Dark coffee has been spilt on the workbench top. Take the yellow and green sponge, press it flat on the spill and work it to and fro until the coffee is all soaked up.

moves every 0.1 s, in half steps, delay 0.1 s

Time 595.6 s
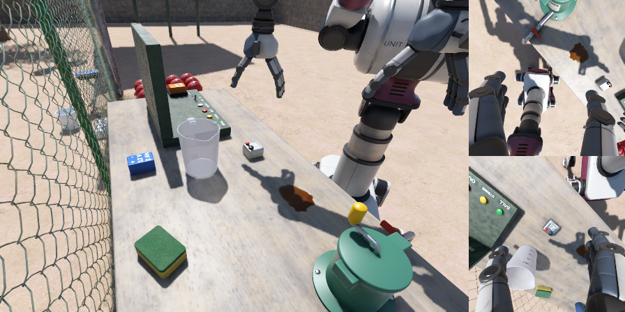C537 R519563418500600500594500466126t500425645i523574647m500574647r477574647e581454415 L590543355500600500406500533126t500576645i523426647m500426647r477426647e669478356

hold
R496500492
R491502478497502501500
R481504459497504501500
R472504441495506502500
R464504423494508504500
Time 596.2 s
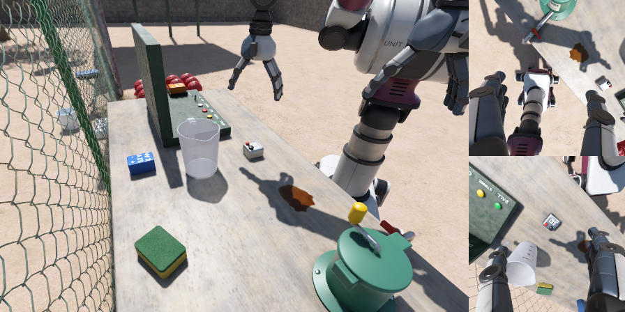C537 R516563411499600499593500464126t500425645i523574647m500574647r477574647e580456412 L590543355500600500406500533126t500576645i523426647m500426647r477426647e669478356

R459504413492508504500e479524469
R456506408492508504500e475526470
R456506408492508504500e475530468
R457506406492508506500e477534469
R457506406492510506500
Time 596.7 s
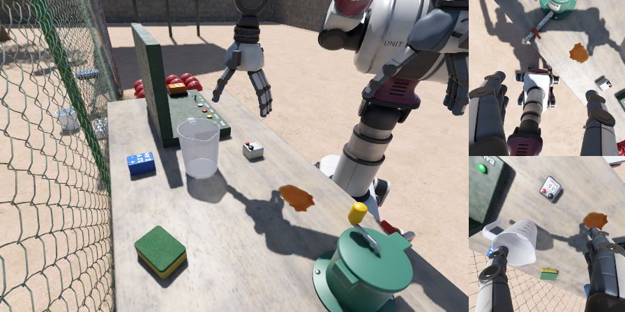C537 R505564387496600493590501457126t500425645i523574647m500574647r477574647e575464403 L590543355500600500406500533126t500576645i523426647m500426647r477426647e669478356

R457506406490510505500
R455506405490508505500
R455504407492508506500
R455504407492508506500e465544473
R455506405490508505500e461544478
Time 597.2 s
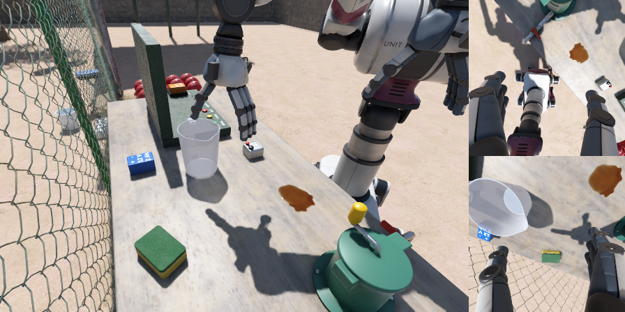C537 R493566362491599487586501449126t500425645i523574647m500574647r477574647e568475394 L590543355500600500406500533126t500576645i523426647m500426647r477426647e669478356

R455506407490510505500e459552477
R455506407492510506500e458560476
R455504405492508506500e456564480
R455504412492508506500e450566486
R460504422492508504500
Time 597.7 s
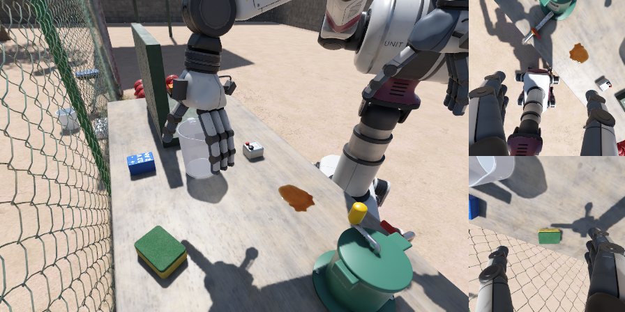C537 R480568334486597482581501442126t500425645i523574647m500574647r477574647e554495387 L590543355500600500406500533126t500576645i523426647m500426647r477426647e669478356

R467504437492506504500
R478502454494504504500
R486500474495502502500
hold
hold
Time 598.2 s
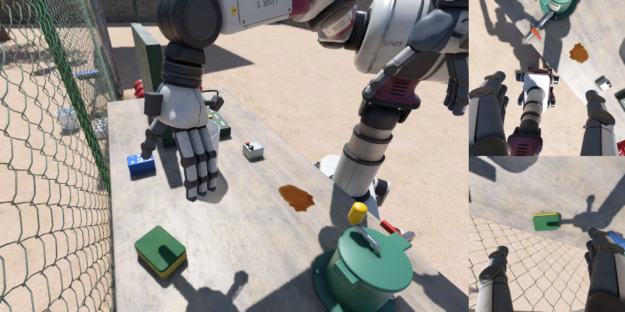C537 R475569323483596479579500439126t500425645i523574647m500574647r477574647e546505387 L590543355500600500406500533126t500576645i523426647m500426647r477426647e669478356

hold
R501500498
R501506498 L500506500
R498522499502500501500e507526487 L498520499e498528487
R498540499e513544477 L499538497503500499500e498552476
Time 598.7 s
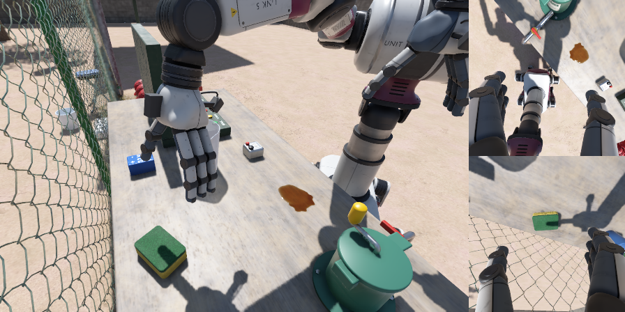C537 R475570324483596478579500439126t500425645i523574647m500574647r477574647e546507386 L590545355500600500406500534126t500576645i523426647m500426647r477426647e669480355

R499558496503500499500e516552472 L500552494e499560472
R499558496e517550470 L500554494e499558472
R500554500e517546470 L500550500e497556471
R500542500e516536472 L499542502500500500500e498548476
R500538500e516534472 L498538499e497542478
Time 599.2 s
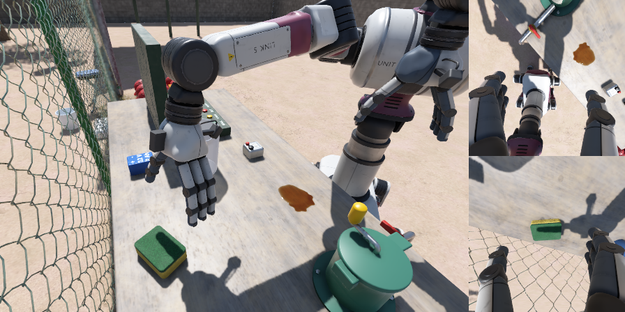C537 R475584323484596479579500439126t500425645i523574647m500574647r477574647e549518380 L590558354501600501406500533126t500576645i523426647m500426647r477426647e668493348

R500538500e516534472 L500538500e497542478
R500536500e515532471 L500536500e498540476
R500532500e516530472 L499534502e498538476
R502522501e519526471 L501526503e497536478
R501506503e520518475 L502512505497500501500e500526481
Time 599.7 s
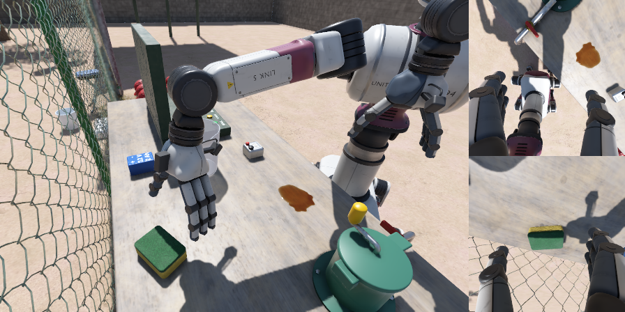C537 R475594323484596479579500439126t500425645i523574647m500574647r477574647e554527372 L589568354500600501406500533126t500576645i523426647m500426647r477426647e668504342

R501494503497500501500e514506486 L502498505
hold
hold
R499506502
hold
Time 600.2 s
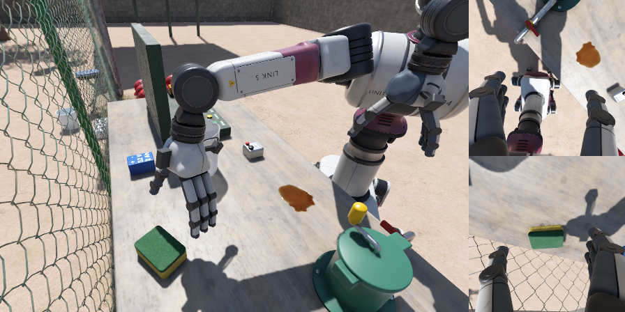C537 R475593324483596478579500439126t500425645i523574647m500574647r477574647e557529369 L590567355500600500406500533126t500576645i523426647m500426647r477426647e668507340

R496506494t500507500i500493500m500493500r500493500
R488512487t500508501i500499500m500499500r500499500
R476528472501502498500t500511504i500495502m500495502r500495502
R465544456t500502499i500496499m500496499r500496499
R462556457t500501499i500496500m500496500r500496500
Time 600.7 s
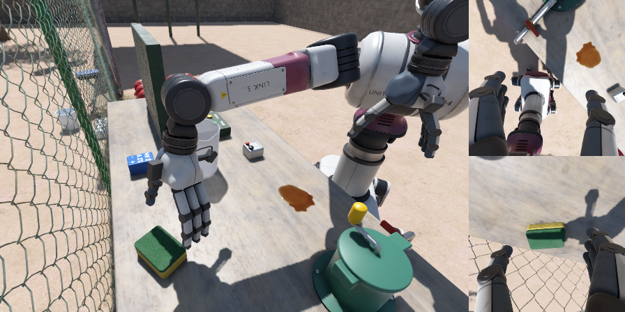C537 R471597319484596479579500438119t500433647i523570648m500570648r477570648e552533369 L590568355500600500406500533126t500576645i523426647m500426647r477426647e668507340

R476564472i500498499m500498499r500498499
R488562485499500502500t500501498i500497499m500497499r500497499 L500500500
R496552492t500502499
R498534499t500505501i500498500m500498500r500498500
R500514500t500517503i500492502m500492502r500492502
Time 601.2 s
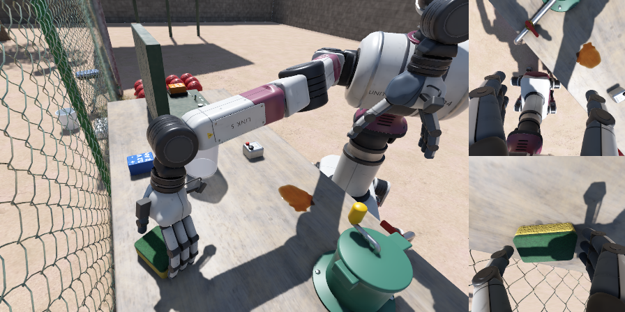C537 R467612313483596479579501438111t500435645i523563647m500563647r477563647e540547372 L590568355500600500406500533126t500576645i523426647m500426647r477426647e668507340

Rt500502501i500498501m500498501r500498501
Rt500507501i500494501m500494501r500494501
Rt500493498i500504499m500504499r500504499
hold
Rt500498498i500500499m500500499r500500499
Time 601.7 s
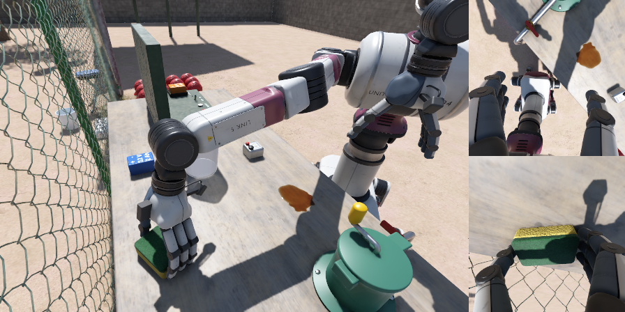C537 R467613313483596479579500438102t500440647i523560648m500560648r477560648e541547372 L590568355500600500406500533126t500576645i523426647m500426647r477426647e668507339

Rt500509499i500490499m500490499r500490499
Rt500513499
Ri500489500m500489500r500489500
Rt500507500i500495500m500495500r500495500
Ri500495500m500494500r500495500
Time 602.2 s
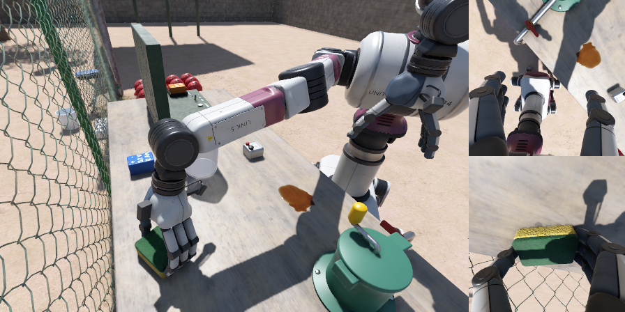C537 R467613313483596479579500438087t500447645i523551647m500552647r477551647e541547372 L590568355500600500406500533126t500576645i523426647m500426647r477426647e668507339

Rt500496500i500498500m500498500r500498500
Rt500503500i500494500m500494500r500494500
Rt500511500i500491500m500491500r500491500
Rt500515500i500490500m500490500r500490500
Rt500515500i500491500m500490500r500491500
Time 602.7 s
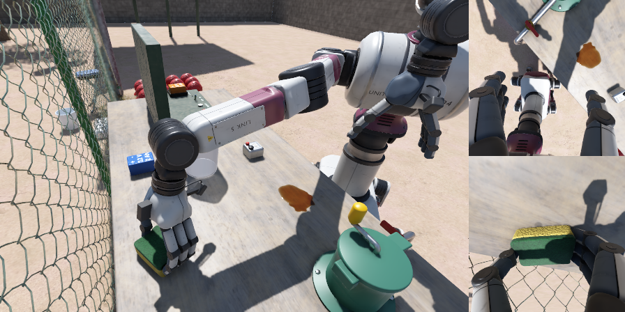C537 R467613313483596479579500438081t500448645i523546646m500547646r477546646e541547372 L590568355500600500406500533126t500576645i523426647m500426647r477426647e668507339

Rt500513500i500492500m500491500r500492500
Rt500509500m500493500
Rt500506500
Rt500504500
Rt500502500i500496500m500496500r500497500
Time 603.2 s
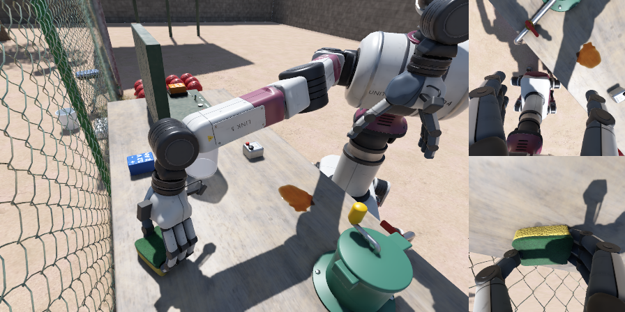C537 R467613313483596479579501438070t500454645i523541647m500542647r477541647e541547372 L590568355500600500406500533126t500576645i523426647m500426647r477426647e668507339

Ri500497500e494492504
Rt500501500m500497500r500498500e491482507
Ri500498500e488478509
Rt500502500e488480509
Re487480508
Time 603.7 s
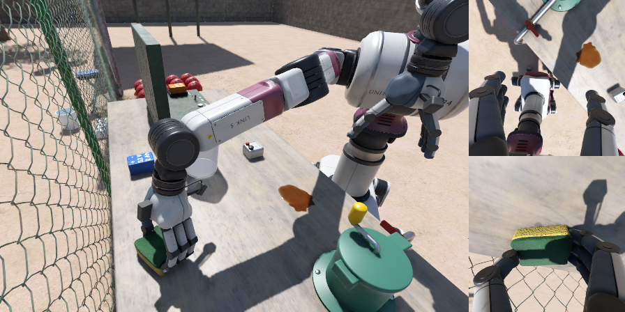C537 R467613313483596479579501438074t500450645i523541647m500542647r477541647e539544373 L590568355500600500406500533126t500576645i523426647m500426647r477426647e668507340

R500494500t500503500m500498500
R501478503t500503500r500498500
R511464506500496500500i500498500e513458500
R529452515500486500500
R550456526500478500500
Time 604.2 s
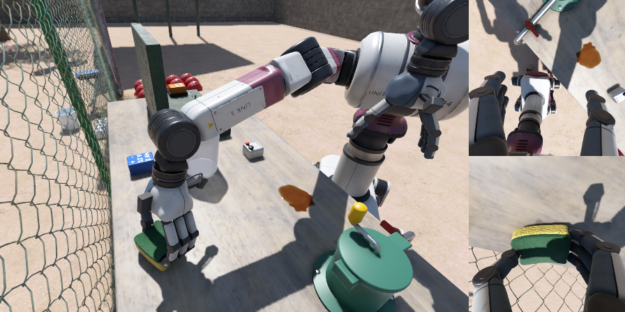C537 R468608314484596478580500440075t500449645i523541647m500542647r477541647e539537374 L590568355500600500406500533126t500576645i523426647m500426647r477426647e668507339

R568474537501470498500
R577492545501466498500
R579500547501464498500
R581500546503464499500
R579500545503464499500
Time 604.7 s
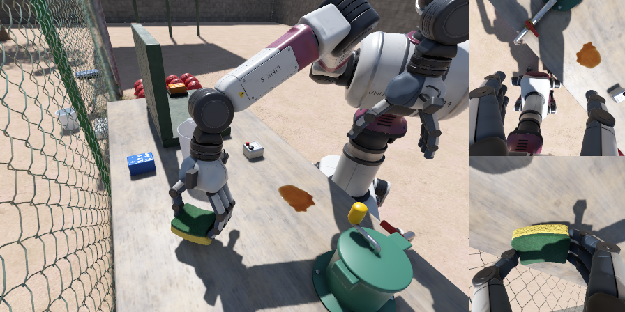C537 R488603325491596474594500467075t500449645i523541647m500542647r477541647e554515376 L590568355500600500406500533126t500576645i523426647m500426647r477426647e668508339

R579500545501464498500e530440530 Le500500500
R579500545501462498500e521442535
R579498545500462500500
R580502544503464499500r500499500
R578498543503464499500
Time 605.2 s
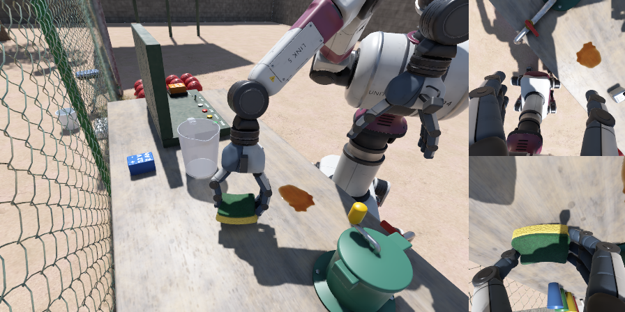C537 R510603337500596472600500501075t500449645i523541647m500542647r477541647e563499384 L590568355500600500406500533126t500576645i523426647m500426647r477426647e668508339

R577498545501464498500
R577498545501464498500
R578500543501464498500e511462540
R578498543501464498500e511464540
R579498545501464498500e514468537
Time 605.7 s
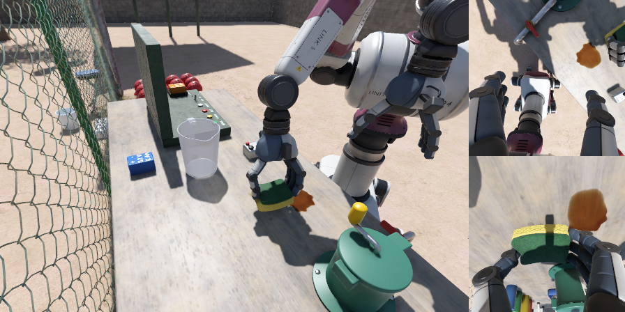C537 R531603349509596474594500534075t500449645i523541647m500542647r477541647e568488394 L590568355500600500406500533126t500576645i523426647m500426647r477426647e668508339

R576500542501466498500e511474534
R569502538501468498500e509478529
R553508530501474498500e502488518
R532518518501484498500e488500504
R514524509e482506496
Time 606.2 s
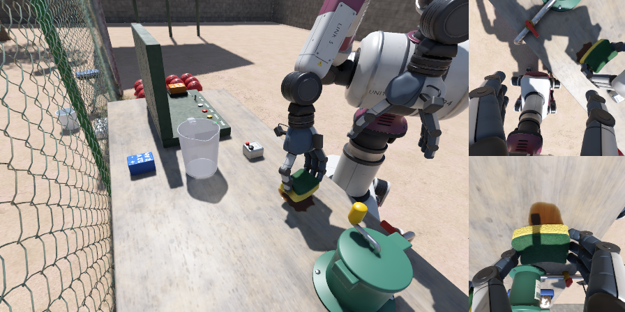C537 R550604360517596478580500560075t500449645i523541647m500542647r477541647e570481402 L590568355500600500406500533126t500576645i523426647m500426647r477426647e668508339

Re489504496
hold
R502498501
hold
hold
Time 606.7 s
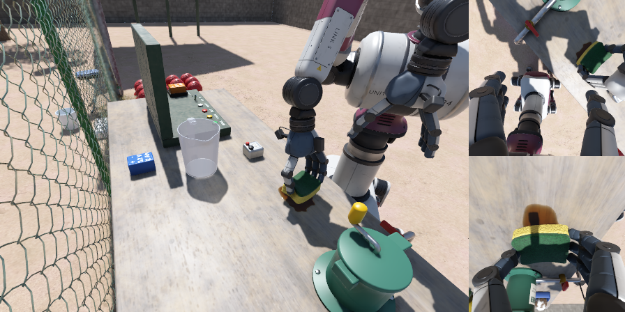C537 R550606360517596478580499560075t500449645i523541647m500542647r477541647e568482402 L590568355500600500406500533126t500576645i523426647m500426647r477426647e668508339

hold
R500514500
R500530500
R498538499
R500534500
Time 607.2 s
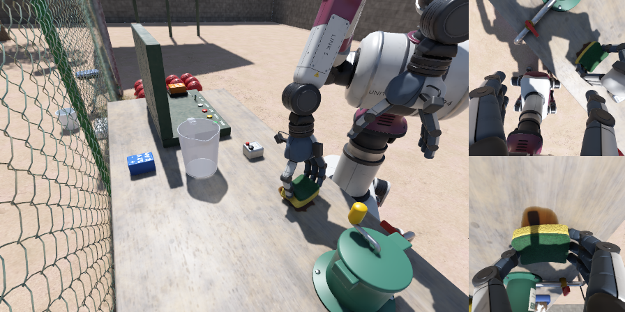C537 R550610360517596479580499560075t500449645i523541647m500542647r477541647e565483400 L590568355500600500406500533126t500576645i523426647m500426647r477426647e668508339

R502518501
R503506499
R517502489
R531502477
R540502472e529504485
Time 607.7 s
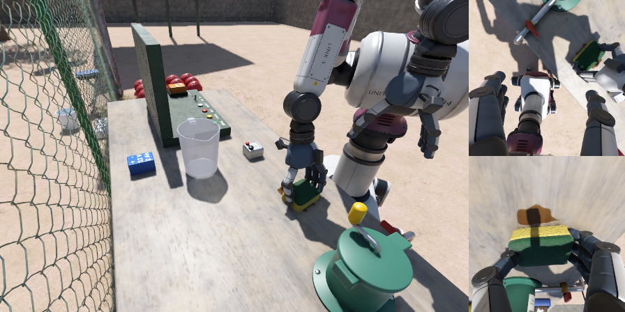C537 R552614358517596478580499560076t500448645i523541647m500542647r477541647e562486398 L589568355500600500406500533126t500576645i523426647m500426647r477426647e668508339

R534502476e523502489
R509500499e502500501
R483500524500498500500e476494515
R464500549e451490531
R452500563e439490540
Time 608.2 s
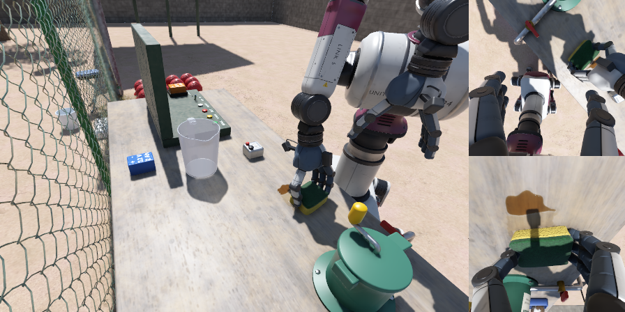C537 R554614360517596478580500561076t500448645i523541647m500542647r477542647e561485399 L590568355500600500406500533126t500576645i523426647m500426647r477426647e668508339

R456502558
R469502538
R492502504
R509502469
R522502438
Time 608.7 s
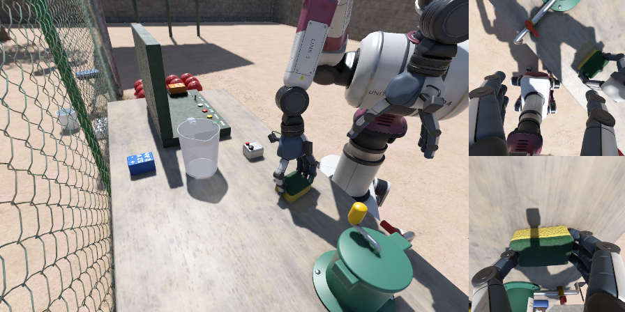C537 R548614367517596478580499561076t500448645i523541647m500542647r477542647e554484404 L590568355500600500406500533126t500576645i523426647m500426647r477426647e668508339

R528500421
R527502429
R519502452
R500500489
R479500522
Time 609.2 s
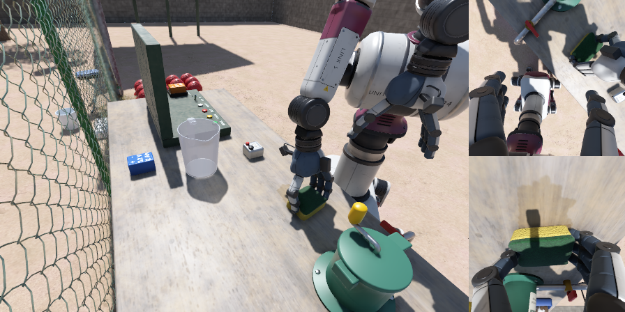C537 R553614351517596479580499561076t500448645i523541647m500542647r477542647e568488393 L590568355500600500406500533126t500576645i523426647m500426647r477426647e668508339

R459500549
R450500563e440488538
R456502557e447490536
R471502540
R499502508
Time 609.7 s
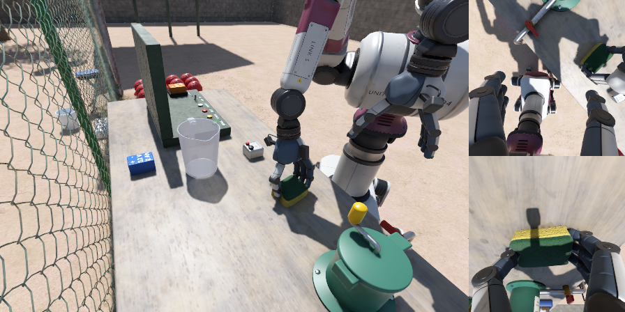C537 R543614364517596478580499561076t500448645i523541647m500542647r477542647e556485401 L590568355500600500406500533126t500576645i523426647m500426647r477426647e668508339

R524502479
R546500455
R556500444
R552502449
R536502466
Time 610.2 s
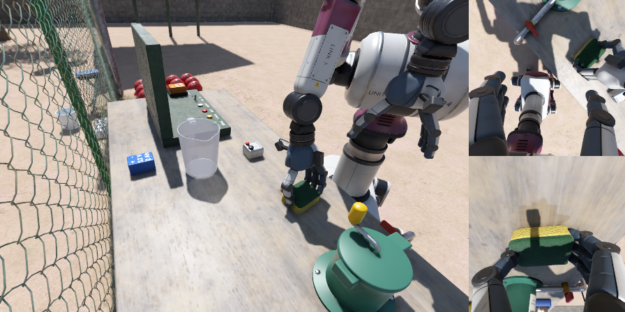C537 R554614355517596479580499560076t500448645i523541647m500542647r477542647e566487395 L590568355500600500406500533126t500576645i523426647m500426647r477426647e668508339

R508502496
R483500524
R463500550e446488532
R452502563e437488539
R456502557e447492534
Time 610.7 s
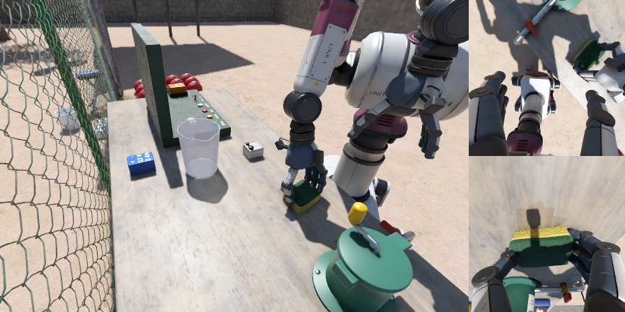C537 R550614360517596478580499561076t500448645i523541647m500542647r477542647e562486398 L590568355500600500406500533126t500576645i523426647m500426647r477426647e668508339

R468500542
R482486521
R490470505502502501500
R486452491502508501500
R473442480500514500500
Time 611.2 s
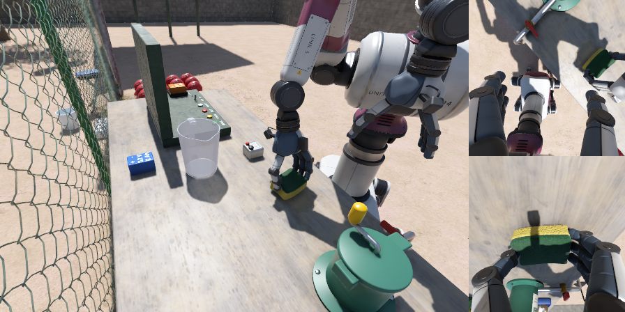C537 R543609367517596479580499559076t500448645i523541647m500542647r477542647e558483404 L590568355500600500406500533126t500576645i523426647m500426647r477426647e668508339

R453456466500522500500
R438476454500530500500
R429492449500536500500e498524463
R429498449500536500500e490528462
R435500456499532502500e491528465
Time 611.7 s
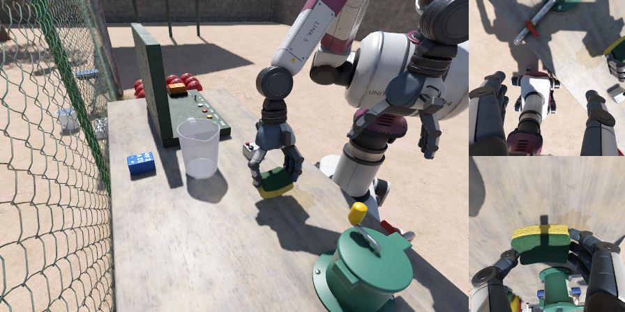C537 R528601357511596475593499537076t500448645i523541647m500542647r477542647e566483400 L590568355500600500406500533126t500576645i523426647m500426647r477426647e668508339

R444500461499528502500e492526469
R458500470499520502500e495520477
R473500480500514500500e495514485
R487502489
R495500496499502502500
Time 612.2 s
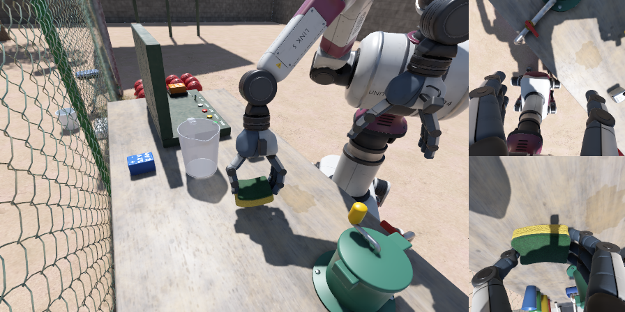C537 R517601348506596474598499518076t500448645i523541647m500542647r477542647e564490392 L590568355500600500406500533126t500576645i523426647m500426647r477426647e668508339

R500500500
hold
R498500499
R490500492500506500500
R480500484500512500500
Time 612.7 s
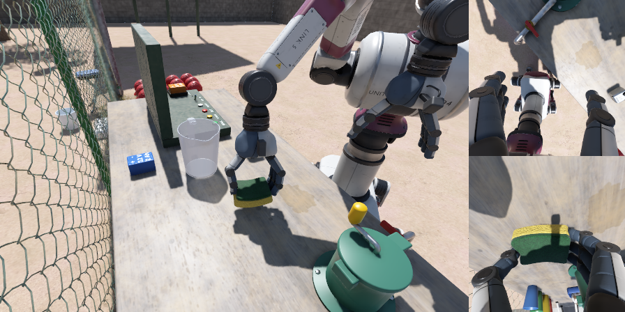C537 R516601348505596474599500517076t500448645i523541647m500542647r477542647e564490392 L590568355500600500406500533126t500576645i523426647m500426647r477426647e668508339

R466502475500518500500
R453504466500524500500
R442504456500528500500
R433502450500532500500
R431502450499534502500
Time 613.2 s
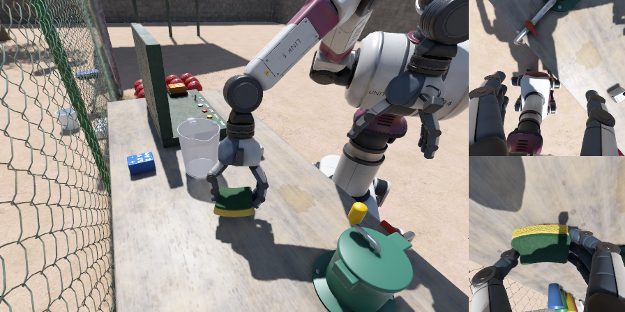C537 R504602339500596474600499496076t500448645i523541647m500542647r477542647e562498385 L590568355500600500406500533126t500576645i523426647m500426647r477426647e668508339

R431504450499536502500
R432504448499536502500
R432504448499534502500
R431504450497534501500e456562480
R429504449497536501500e452566487
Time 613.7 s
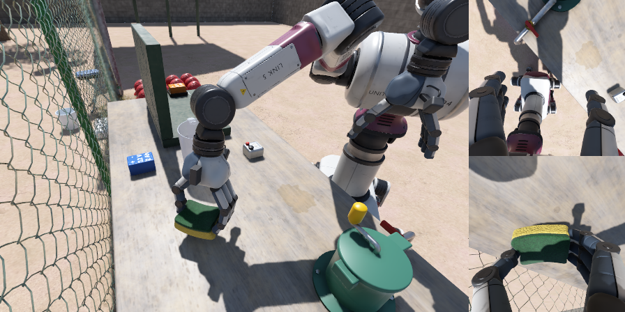C537 R485603325491597476593500464076t500448645i523541647m500542647r477542647e556514376 L590568355500600500406500533126t500576645i523426647m500426647r477426647e668508339

R429504449497536501500
R435510451499532502500
R451528464499524502500
R469546478497516501500
R484544490
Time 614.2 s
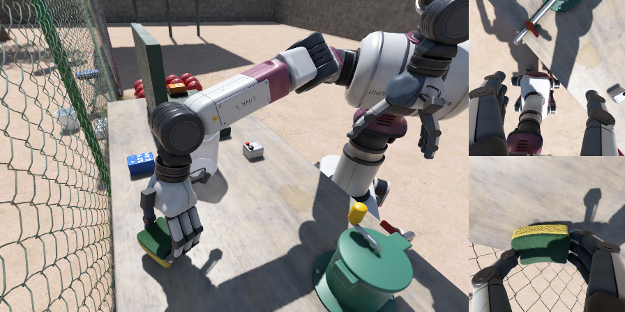C537 R469607313484597480580501440076t500448645i523541647m500542647r477542647e541535374 L590568355500600500406500533126t500576645i523426647m500426647r477426647e668508339

R495534496
R500518500
R500506500
hold
hold
